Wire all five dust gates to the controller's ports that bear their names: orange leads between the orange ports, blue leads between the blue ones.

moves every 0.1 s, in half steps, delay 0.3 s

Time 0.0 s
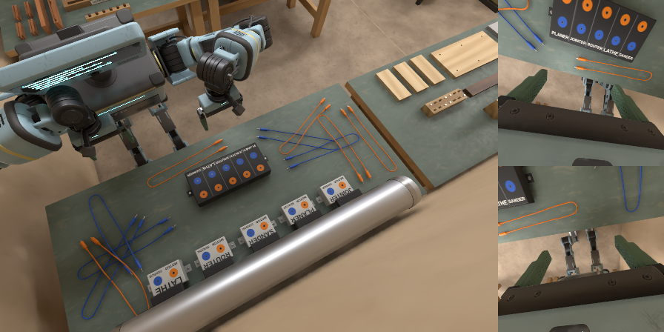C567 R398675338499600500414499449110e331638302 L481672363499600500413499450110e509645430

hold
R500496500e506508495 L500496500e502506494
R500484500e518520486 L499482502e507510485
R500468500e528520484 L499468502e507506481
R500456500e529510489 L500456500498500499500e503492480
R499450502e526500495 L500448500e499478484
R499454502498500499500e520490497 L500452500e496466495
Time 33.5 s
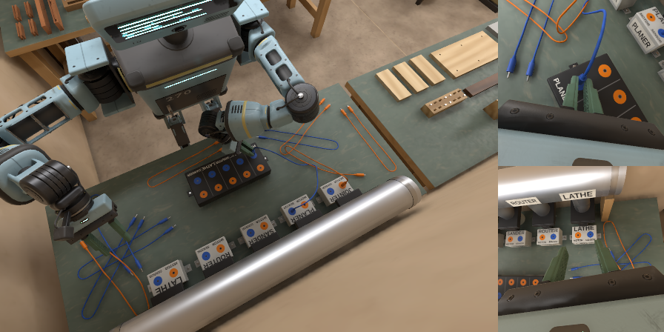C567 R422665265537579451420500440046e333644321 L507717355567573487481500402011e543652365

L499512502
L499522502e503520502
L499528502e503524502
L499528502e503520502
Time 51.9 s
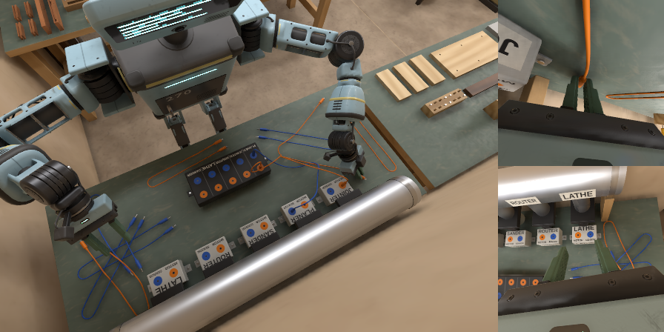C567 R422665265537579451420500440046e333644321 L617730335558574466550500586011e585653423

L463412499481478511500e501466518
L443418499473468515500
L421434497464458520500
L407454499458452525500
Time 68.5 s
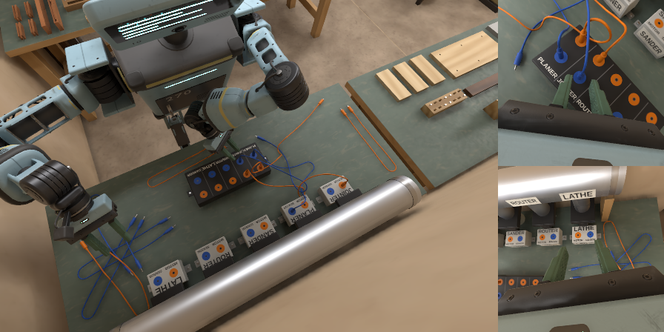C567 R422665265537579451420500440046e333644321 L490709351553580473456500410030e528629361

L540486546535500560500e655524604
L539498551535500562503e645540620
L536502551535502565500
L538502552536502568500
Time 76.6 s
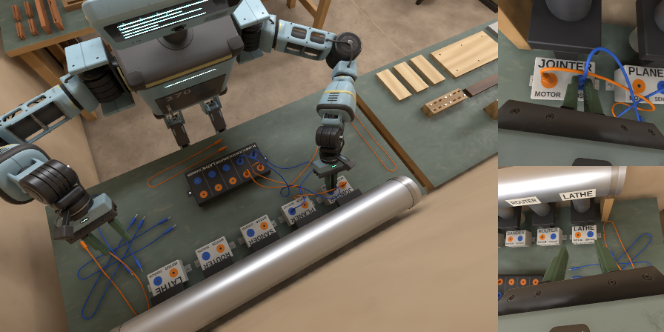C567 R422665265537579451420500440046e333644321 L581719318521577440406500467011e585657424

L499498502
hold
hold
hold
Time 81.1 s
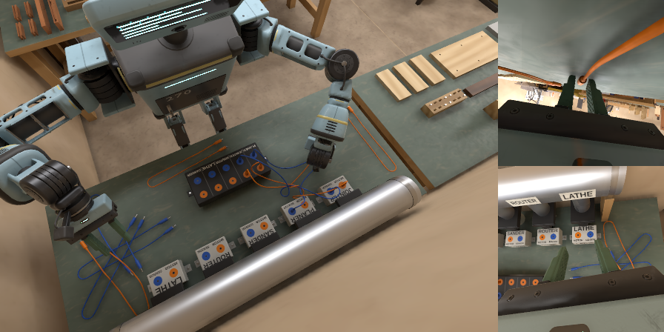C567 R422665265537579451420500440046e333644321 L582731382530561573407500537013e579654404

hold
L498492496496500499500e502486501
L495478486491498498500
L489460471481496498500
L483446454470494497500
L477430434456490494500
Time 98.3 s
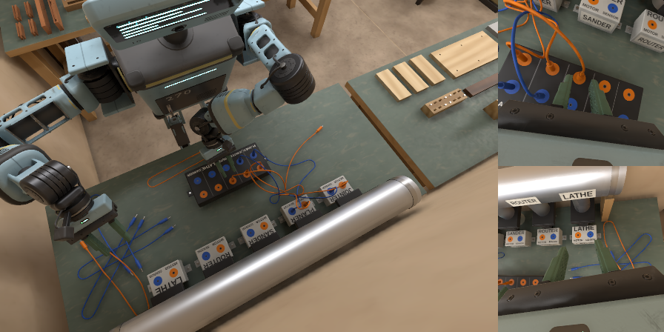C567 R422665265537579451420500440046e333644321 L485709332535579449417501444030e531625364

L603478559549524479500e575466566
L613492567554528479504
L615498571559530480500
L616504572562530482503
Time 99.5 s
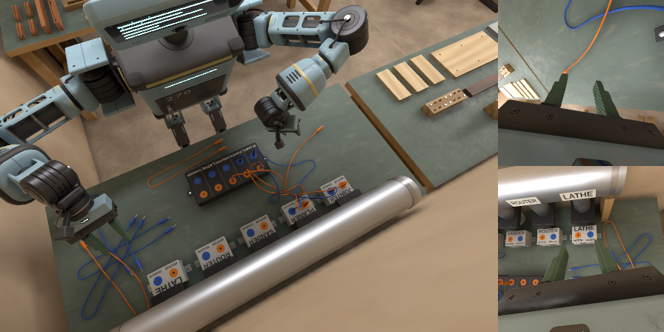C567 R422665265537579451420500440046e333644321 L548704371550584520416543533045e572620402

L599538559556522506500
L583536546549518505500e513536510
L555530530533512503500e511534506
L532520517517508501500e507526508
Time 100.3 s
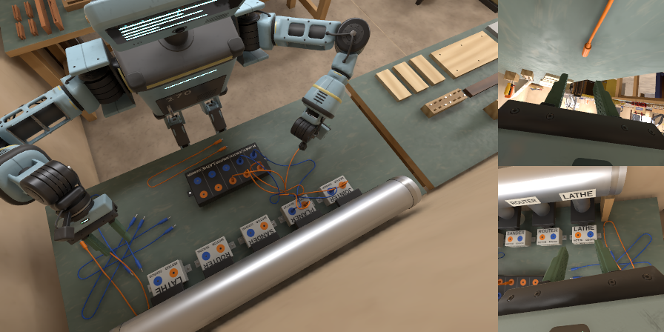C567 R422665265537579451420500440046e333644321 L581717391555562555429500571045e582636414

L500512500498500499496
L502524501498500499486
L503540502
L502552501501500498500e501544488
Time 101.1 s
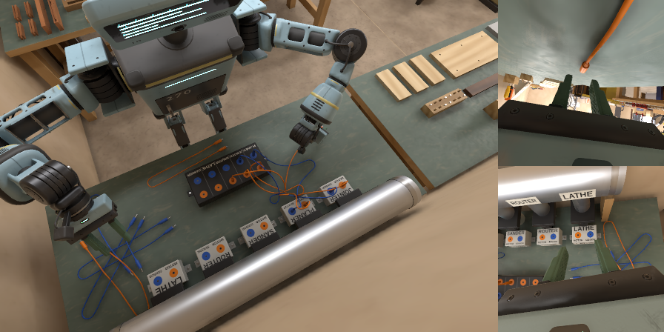C567 R422665265537579451420500440046e333644321 L582727392556561556429500571031e582642412

L500506500
L500506500497500500471
hold
hold
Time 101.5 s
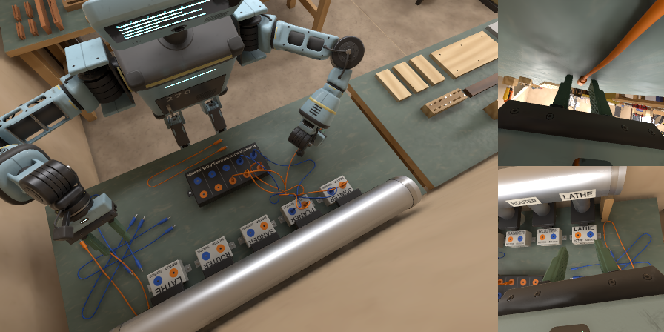C567 R422665265537579451420500440046e333644321 L582731392556561556429500570029e582647410

hold
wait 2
L502496494
L495484486
L480464477500500500500
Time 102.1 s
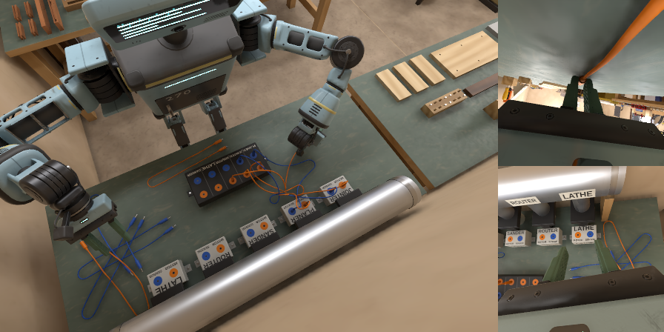C567 R422665265537579451420500440046e333644321 L581731392556561556429500570011e582647410

L464446465
L449432451500500500500
L440424441497498500500e477462457
L436422436492498501500e473454456
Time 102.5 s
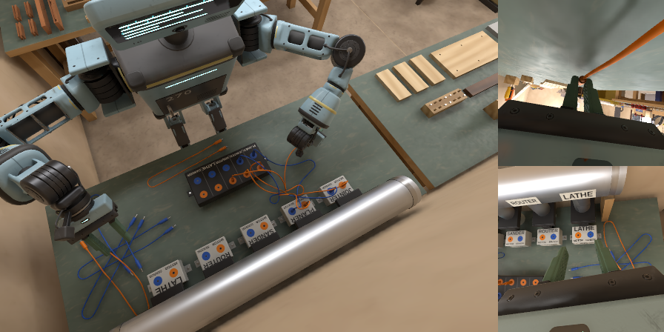C567 R422665265537579451420500440046e333644321 L579726388556562555429501571011e581645410

L435420434488498503500e471454460
Re498500499 L435420434482496504500e467438464
L435424434476494504500e465430473
L433430430470492507500e469446478
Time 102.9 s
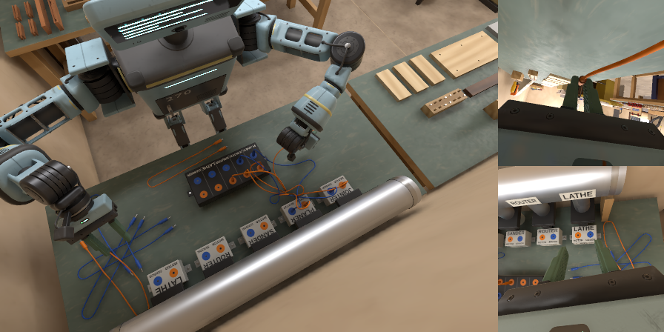C567 R422665265537579451420500440046e333644321 L566710375555564553429503570011e577637401

L428440427464492510500e465446480
L424456421461492511500e458446475
L419468415460490512500e458462470
L414478408460490512500e461482465
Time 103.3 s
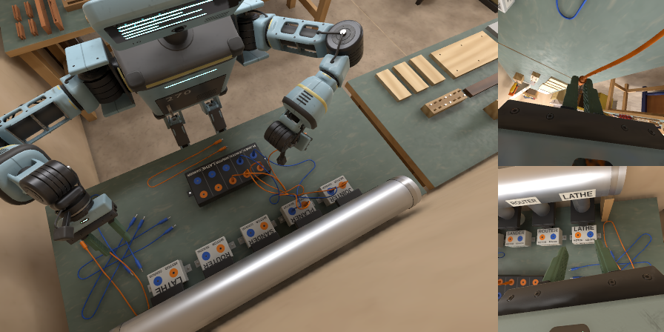C567 R422665265537579451420500440046e333644321 L551694361550576542425513565011e570625394

L412486407461490515500e461492462
L412488404461490515500e461496462
L411486403459488517500e462506461
L411492403459488517500e467516462
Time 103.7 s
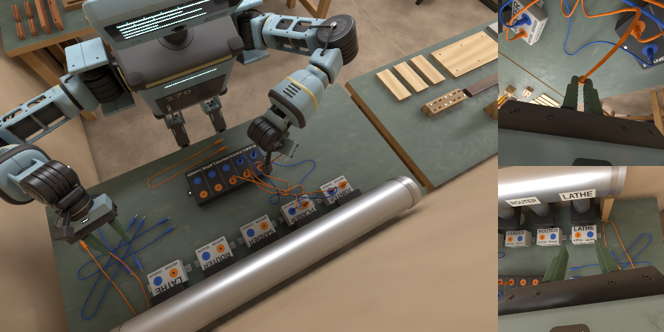C567 R422665265537579451420500440046e333643321 L533687342540589521419524554011e561616388

L415496404461488518500e467518464
L419508402460488519500e464518465
L426522400461488521500e463522463
L433534397461490521500
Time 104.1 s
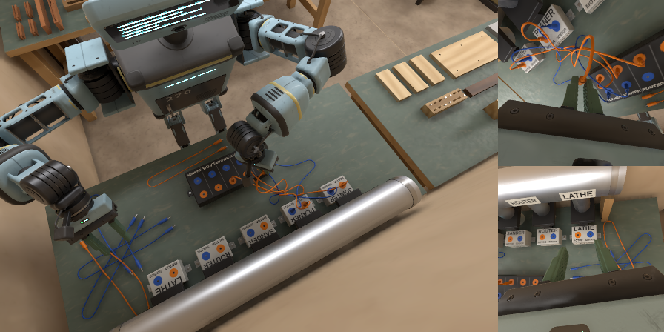C567 R422665265537579451420500440046e333644321 L513684321528596497412527538011e552617379

L441548396460490522500
L443558398462488523500
L445556397463490525500e467562464
L446558400466490524500e463562469
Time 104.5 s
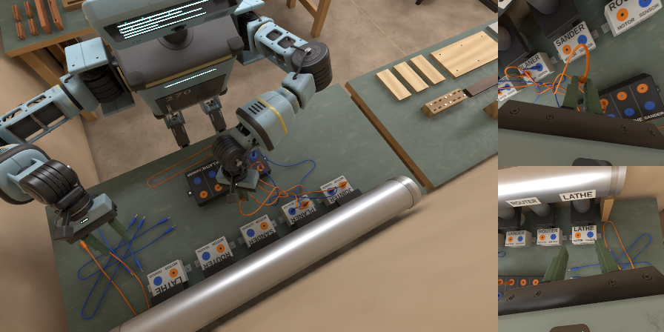C567 R422665265537579451420500440046e333643321 L497689300515595472405522523011e543622371

L450560408467492523500e461562472
L460554424473494519500
L472556445482496514500
L484540468487498507500
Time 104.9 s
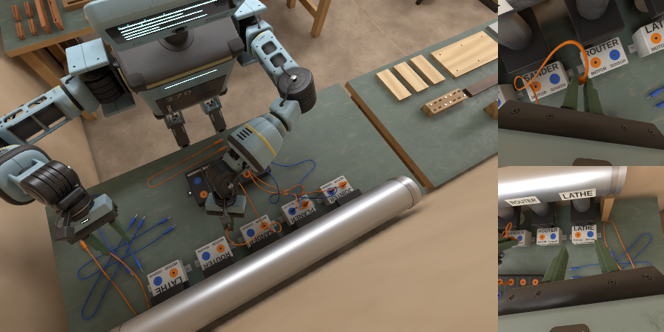C567 R422664265537579450420500440046e333644321 L485701278502586449401508510011e536635363

L495528486493498502500
L501516496
L501508498500500500500
L502502501
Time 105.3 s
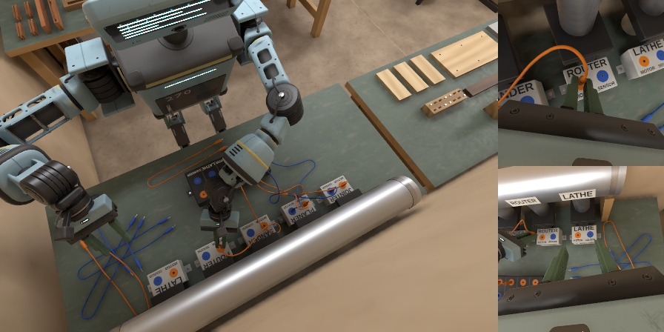C567 R422665265537579451420500440046e333643321 L479710268496579439400500506011e529646359

hold
hold
L500506500
L497512500
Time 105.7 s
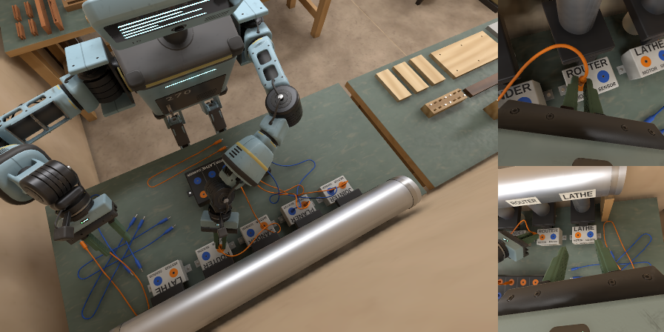C567 R422665265537579451420500440046e333643321 L479712267496579439400500506011e529647359

L494518501
L494520501
L496520499
L498516499
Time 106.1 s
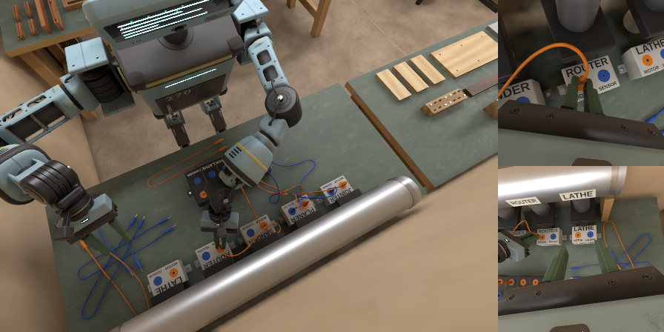C567 R422665265537579451420500440046e333643321 L479713268496579439400500506011e528648359

L500512500
L500512500
L500512500503500500500
hold
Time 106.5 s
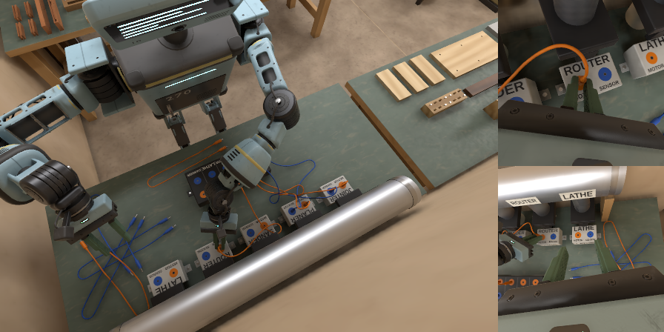C567 R422665265537579451420500440046e333643321 L478717267496579438400500506011e527651358

hold
L502518501
L502526501
L502530501
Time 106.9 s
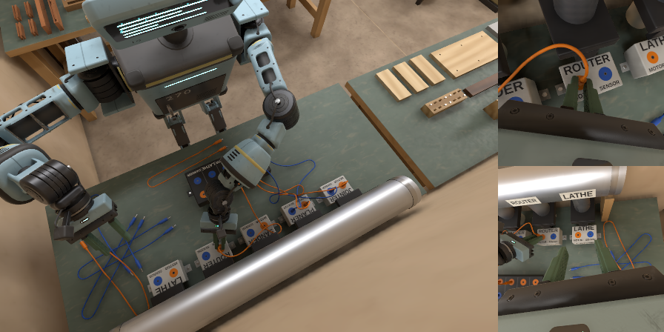C567 R422665265537579451420500440046e333643321 L478717267496579439400500506011e527651358

L502528501e492508497
L502524501
L502518501
L502508501
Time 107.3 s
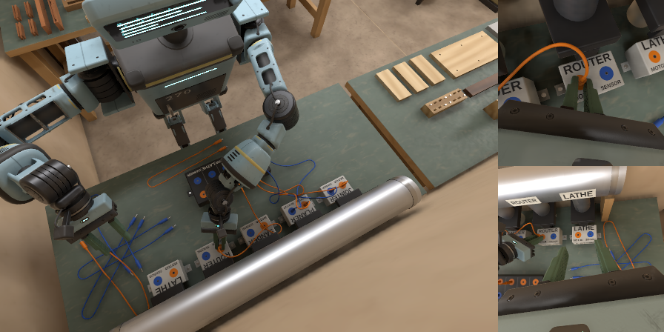C567 R422665265537579451420500440046e333643321 L478719267496578438400500506011e527652358

L502498501
L502496501
hold
hold
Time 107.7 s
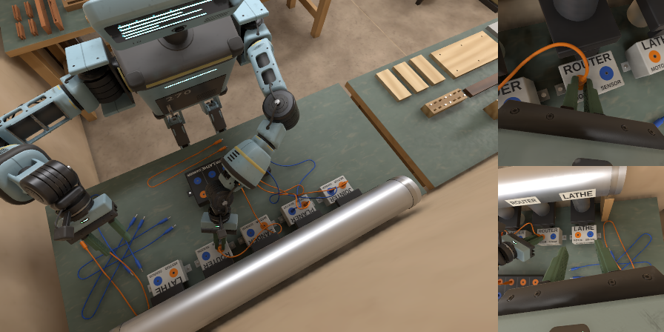C567 R422665265537579451420500440046e333644321 L478719267496579438400500506011e527652358

hold
L502498501500500500515
L503500500500500500516
hold
hold
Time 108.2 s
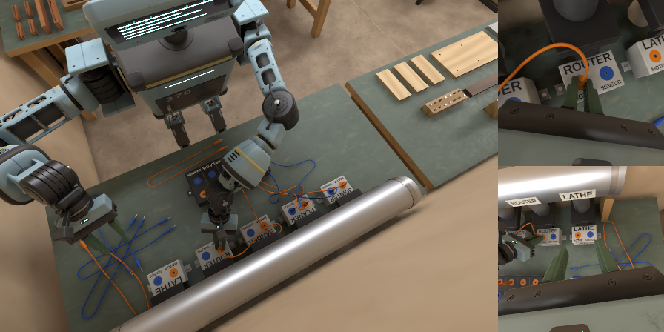C567 R422665265537579451420500440046e333644321 L478719267496579439400500506011e527651358

hold
L499500502
L498494506
L501482511
L502462517
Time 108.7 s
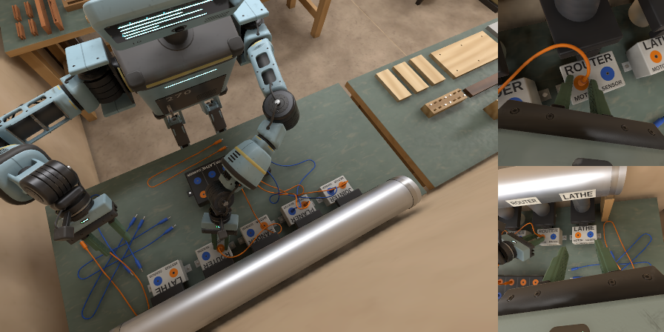C567 R422665265537579451420500440046e333644321 L479719267496579439400500506027e527652358

L502444524501500498503e521454509
L502432534505502494500e517438511
L500428546510504487507
L499440570521510479500
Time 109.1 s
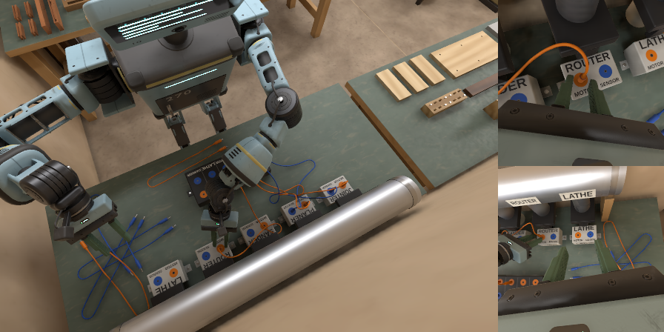C567 R422665265537579451420500440046e333644321 L479714269496579439400500506027e529648359

L499462596533518467505
L501480617541524461500
Re498500499 L500494631547526458505e481452505
L499502638552528459500e475460503
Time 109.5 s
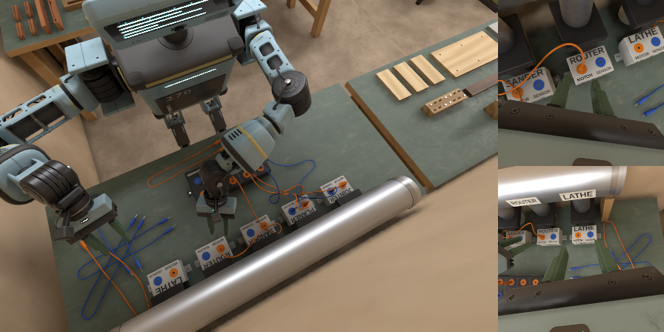C567 R422665265537579451420500440046e333643321 L478700280501584446401509511034e533635362

L498506640554528463500e473474499
L498510640554528466500e472486496
L499512638557528468500e469498491
L498514637559528472500e467510487
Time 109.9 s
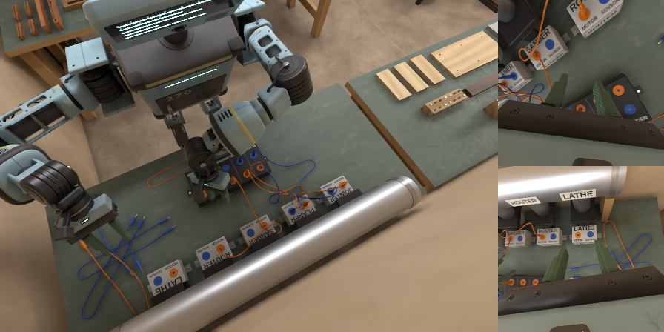C567 R422665265537579451420500440046e333643321 L478698307520594473411529536044e530625363

L495518635560526475500e464518485
L494534629557524478500e460536479
L493546614552520482500
L495560592544516486500
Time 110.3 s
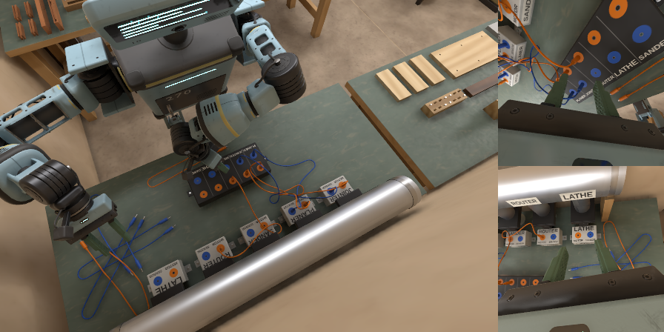C567 R422664265537579450420500440046e333643322 L478699337539592504429527565044e524623362

L496568568535512491500
L497556540521506496500e484560488
L497536520510502497500e495542494
L499518507
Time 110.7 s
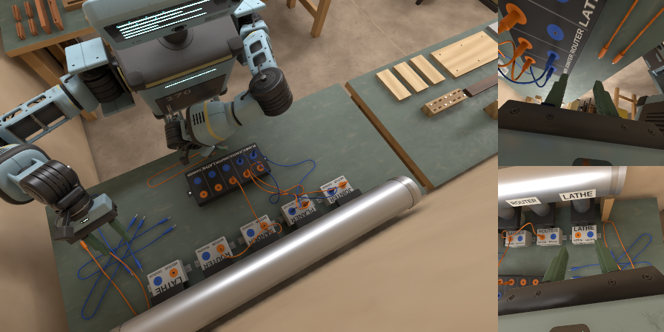C567 R422665265537579451420500440046e333643321 L477709361554579529444508582044e516633358

hold
hold
hold
L499510502502500501496
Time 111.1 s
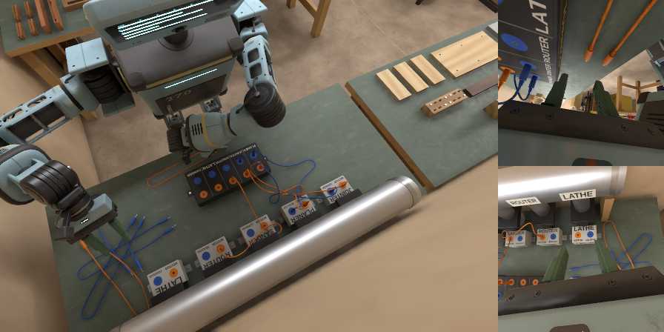C567 R422665265537579451420500440046e333644321 L476717367557574535446501584044e514642356

L498524503502502501486
L498540506
L498550506e494542498
L496550505e496544499
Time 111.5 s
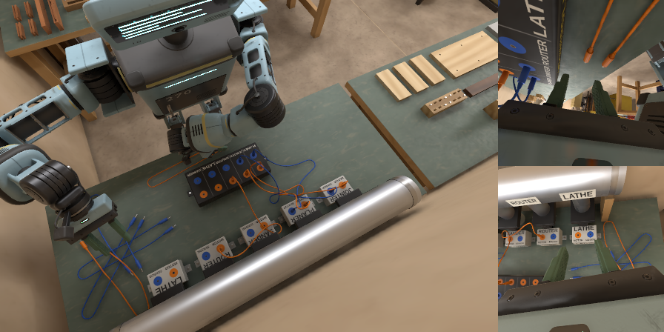C567 R422665265537579451420500440046e333643321 L476719367557574536446500584034e514643356

L499542502
L500528500
L500514500500500500497
L500506500
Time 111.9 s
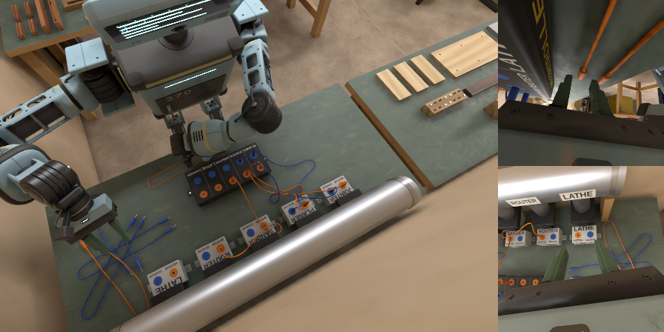C567 R422665265537579451420500440046e333643321 L476729368557574536447500585030e513651355

hold
L500506500499500502470
hold
hold
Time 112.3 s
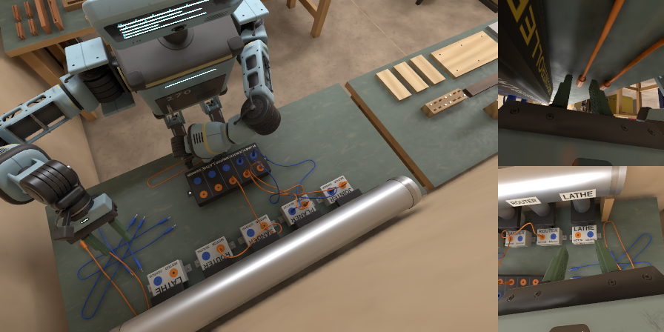C567 R422665265537579451420500440046e333643321 L476731368557574536447500585030e512653355

hold
hold
hold
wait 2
L502494497
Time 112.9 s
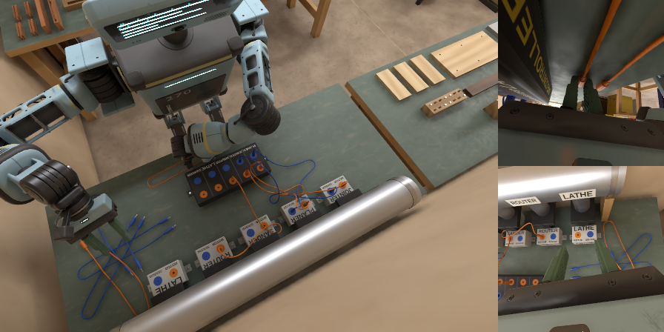C567 R422665265537579451420500440046e333643322 L475731369557574536447499585011e512653355

L502482497
L501460498
L498444499497498500500
L497436488488496503500
L495440474475492503500
L490454454457484507500e514436508
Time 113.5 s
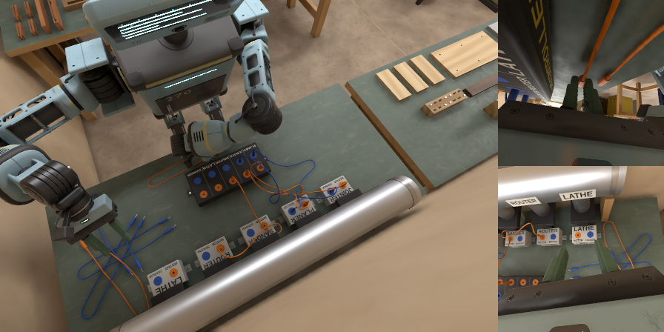C567 R422665265537579451420500440046e333643321 L476727368556575535447500585011e513651355

L485468435440478512500
L481480420430472519500
L479486413425468525500
L477488412426468531500
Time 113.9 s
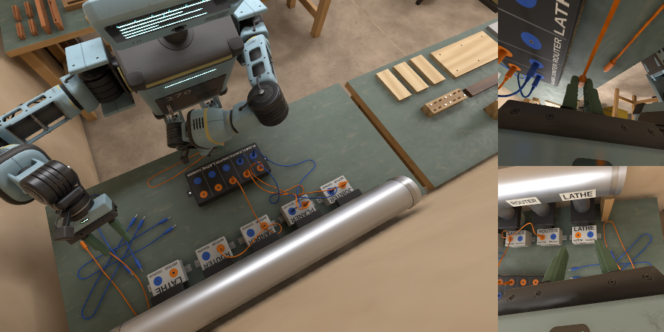C567 R422665265537579451420500440046e333643321 L474715362552582524441514579011e517639357

L476488410426468534500
L473488411429468539500
L473488414430468545500e520500503
L474492419435470548500e520516500
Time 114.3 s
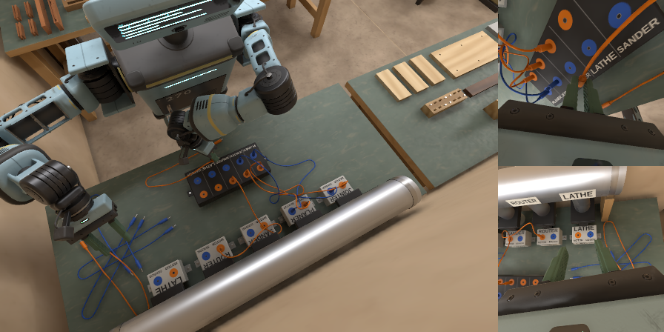C567 R422665265537579451420500440046e333643321 L470712344536592486421538548011e521629359

Re501506498 L476498426441474548500e520536497
L481506443454480540500e515548494
L485510458466488532500e514544495
L493520477480494520500e508538496
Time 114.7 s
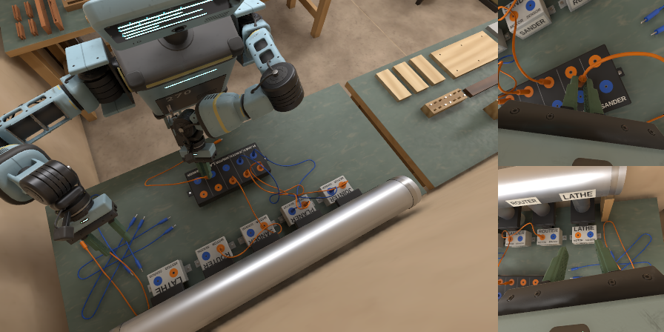C567 R422665265537579451420500440046e334645321 L464709323514580442402521505011e526632360

L499516489490496510500
L500510497
hold
hold
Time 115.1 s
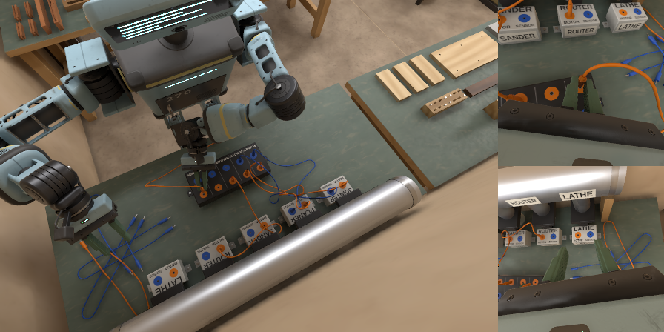C567 R422665265537579451420500440046e334644321 L461711316505568427400501494011e528639359

hold
hold
hold
L498506499
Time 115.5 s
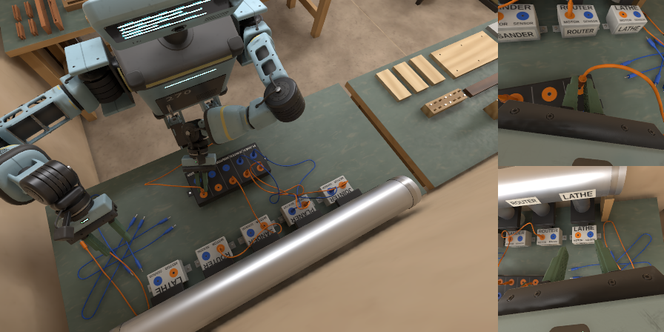C567 R422665265537579451420500440046e333644321 L461712315505567426400499493011e528640359

L496510499
L496514499
L497518500
L499518502
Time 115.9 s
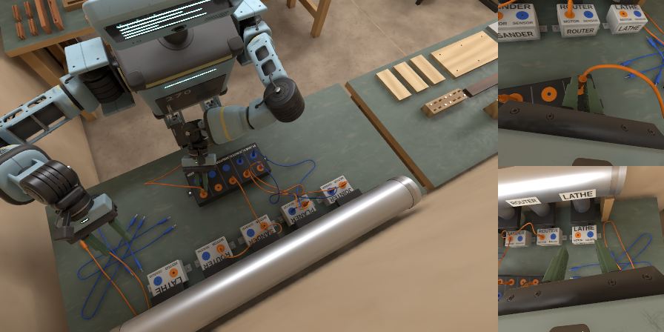C567 R422665265537579451420500440046e333644321 L461713315505567426400500493011e528640359

L500516500
L500512500
L500512500
hold
